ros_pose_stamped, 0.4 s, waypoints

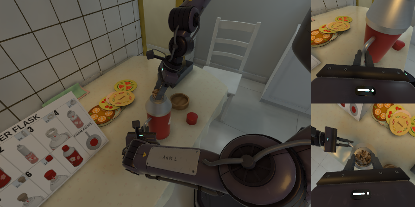R 525 -71 271, 39 13 -91, 32 -95 0, 46. L 570 17 127, 13 -87 -47, -99 -15 0, 11. Base. Camera 415 413 689, 17 -70 -70, -98 -20 -4
right_pose: {position: {x: 0.5248, y: -0.0708, z: 0.2708}, orientation: {x: -0.965, y: -0.160, z: -0.206, w: 0.032}}
right_gripper: {position: 0.0457}
left_pose: {position: {x: 0.5696, y: 0.0167, z: 0.1268}, orientation: {x: 0.649, y: -0.561, z: 0.389, w: 0.336}}
left_gripper: {position: 0.0113}
base: {forward: 0.0000, left: 0.0000, turn_left: 0.000}

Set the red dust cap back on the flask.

right_pose: {position: {x: 0.5232, y: -0.0709, z: 0.2732}, orientation: {x: -0.966, y: -0.161, z: -0.201, w: 0.032}}
right_gripper: {position: 0.0817}
left_pose: {position: {x: 0.5699, y: 0.0160, z: 0.1272}, orientation: {x: 0.644, y: -0.562, z: 0.390, w: 0.341}}
left_gripper: {position: 0.0000}
base: {forward: 0.0000, left: -0.0001, turn_left: -0.001}
